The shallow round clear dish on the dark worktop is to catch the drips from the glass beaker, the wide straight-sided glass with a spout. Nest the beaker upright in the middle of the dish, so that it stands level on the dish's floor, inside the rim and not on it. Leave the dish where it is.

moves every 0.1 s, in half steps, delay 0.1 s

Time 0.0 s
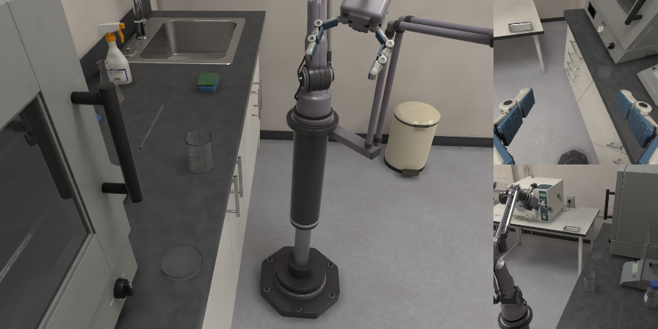C538 R540577422457564436412486545106

hold
R495504505
R486510511500502498500
R473518523501506496500
R459528535503510494500
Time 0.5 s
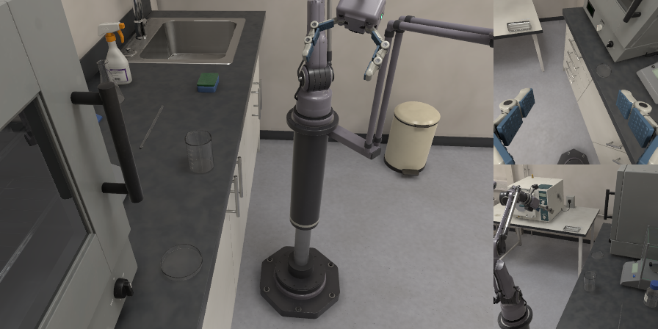C538 R537579423457564436412487546106

R445538544503518493500
R435544553504524489500
R429550560507526487500
R429552562507526485500
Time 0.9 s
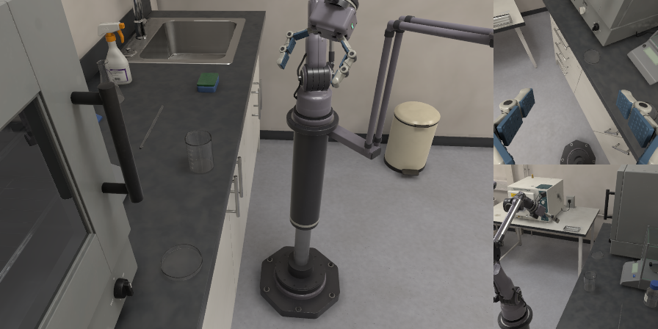C538 R524588434453569445419492558106

R427554559507526485500
R428552557507526487500
R430554558507528487500
R430556558507528487500
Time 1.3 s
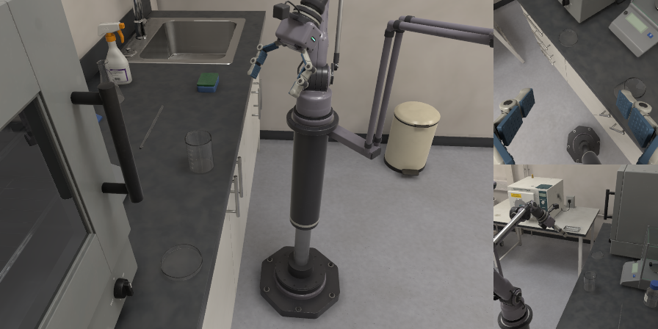C538 R508600447452577457431497573106

R428556555507528487500
R429558553507528485500
R431560552507526485500
R432562548507526487500
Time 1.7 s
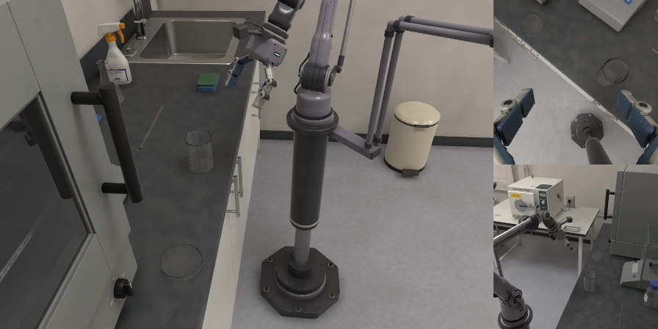C538 R492613459453584471448500585106

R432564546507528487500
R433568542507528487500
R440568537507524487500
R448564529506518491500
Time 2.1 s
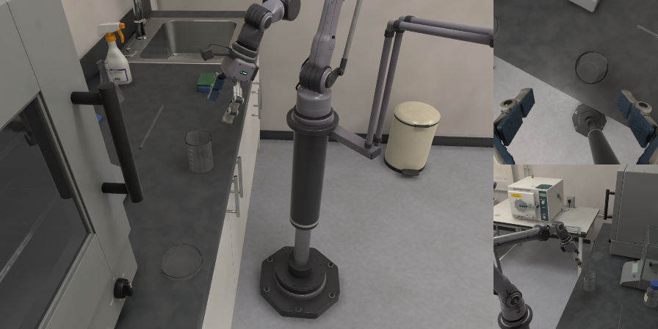C538 R477628469458589484466501594106

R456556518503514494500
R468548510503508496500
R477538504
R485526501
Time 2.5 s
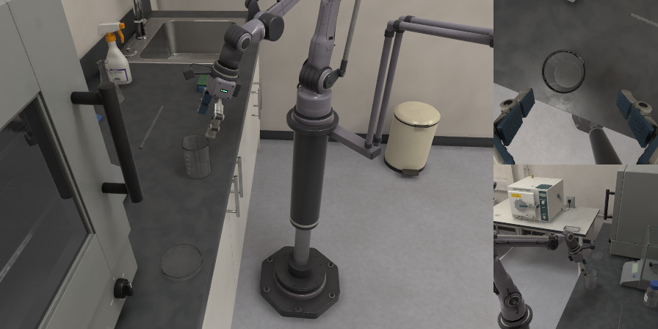C538 R468640473461591490474500597106

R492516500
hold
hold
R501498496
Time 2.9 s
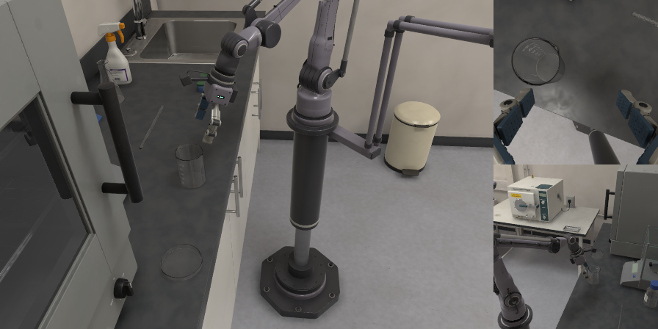C538 R467643473461591490474500597106

R500498490
R500498480
R499498465
R497502453
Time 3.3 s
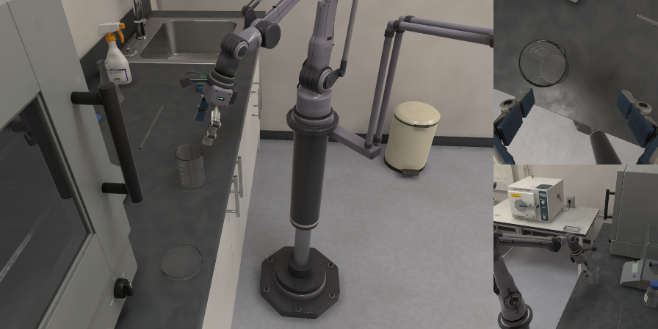C538 R467642469461591490474500597106

R490518447
R483536452
R480546466
R479548480
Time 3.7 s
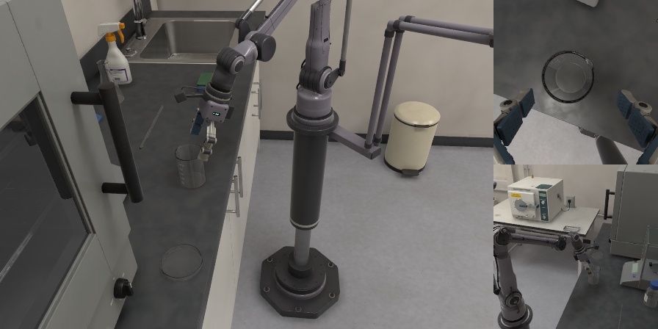C538 R464648459461591490474500597106

R482542490
R485534495
R488524498
R492514498
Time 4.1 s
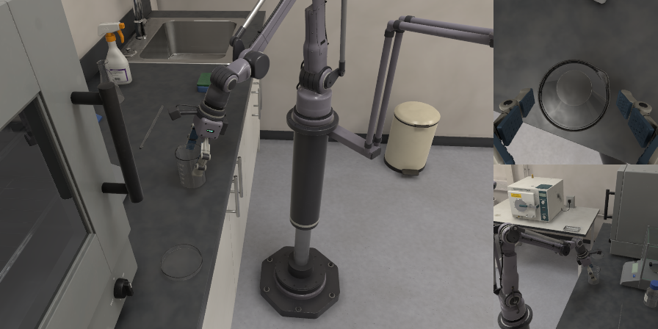C538 R460657456461591490474500597106

R496508499
hold
hold
R502500500500500500460
R502500500500500500460
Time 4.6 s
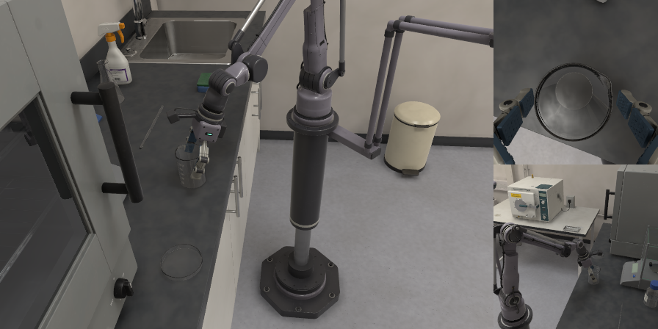C538 R459658456461591490474500597106

R500500500500500500460
hold
hold
R500500500500500500460
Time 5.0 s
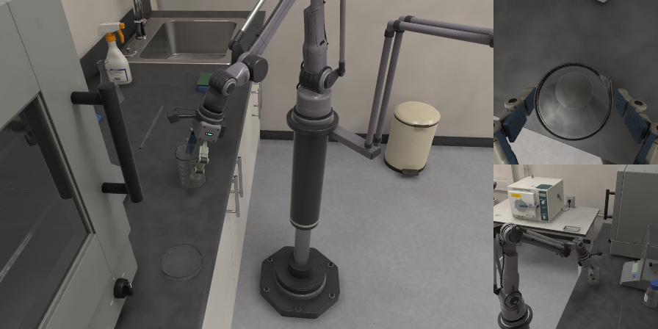C538 R460658456461591490474500597091

R500500500500500500476
R500500500
hold
hold
R500490500
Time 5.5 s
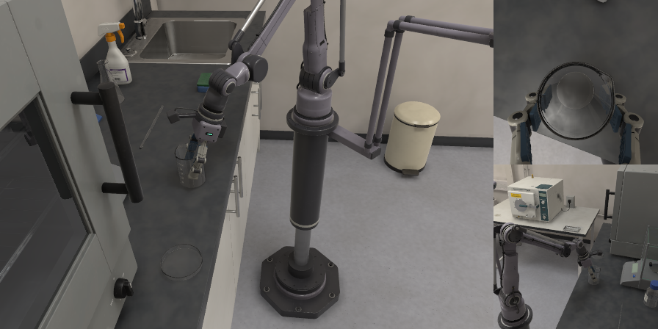C538 R460658456461591490474500597069

R500478498
R501464494500498500500
R501452486500496500500
R503452462500492500500
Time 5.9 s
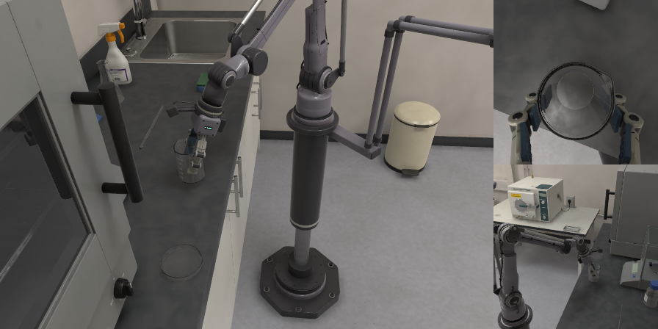C538 R460652455461591489473500596069

R505458434500488502500
R507468414500484502500
R508480406500482500500
R509490402498482500500
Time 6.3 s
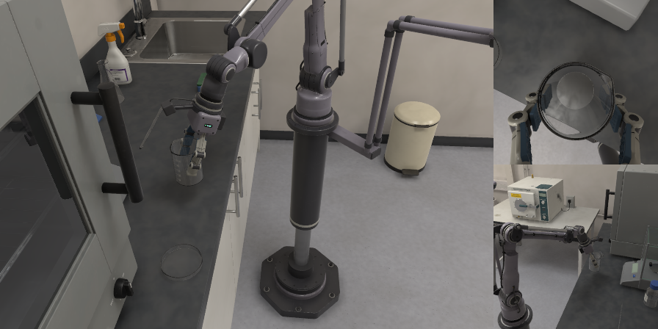C538 R461644440462591486464499593069

R509496402498482500500
R509498402498482500500
R509500400500482500500
R509502402500482500500
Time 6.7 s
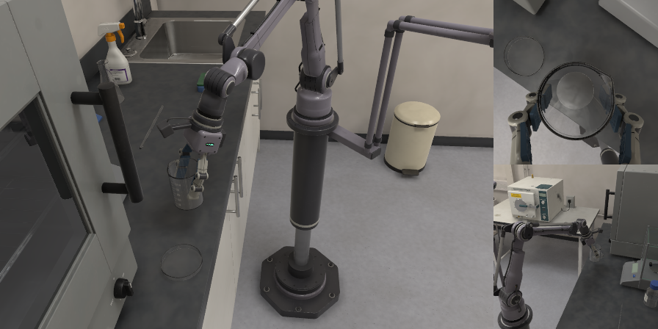C538 R463643418464591481452500588069

R508506404498482500500
R508512416498484502500
R506516426498488502500
R505520444500492500500
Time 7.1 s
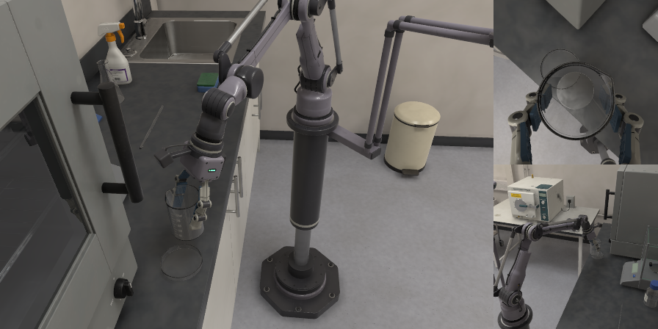C538 R465645398467591476441500581069

R503524462500496500500
R502524478
R500518490
hold
